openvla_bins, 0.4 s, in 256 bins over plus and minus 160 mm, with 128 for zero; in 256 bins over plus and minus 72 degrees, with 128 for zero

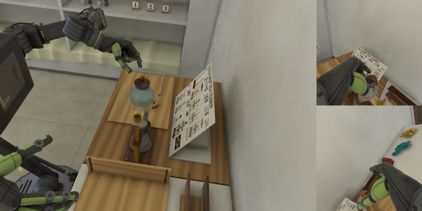R -180 113 440, 71 -18 69, 51 80 -32, 96, tips 15 -12 123, 21 106 124, 4 106 125, -13 107 122, -28 104 102. L -84 -135 847, 53 85 6, -67 46 -58, 19, tips 15 -23 125, 15 -71 126, 6 -44 74, -10 -41 65, -21 -39 59. Base. Camera 1699, 7 -73 -68

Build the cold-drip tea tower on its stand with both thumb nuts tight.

128 128 128 128 128 128 255 128 128 128 128 128 128 128 128 128 128 128 128 128 128 128 76 109 118 128 128 128 50 128 128 128 128 128 128 128 128 129 128 128 129 128 128 128 128 128 128
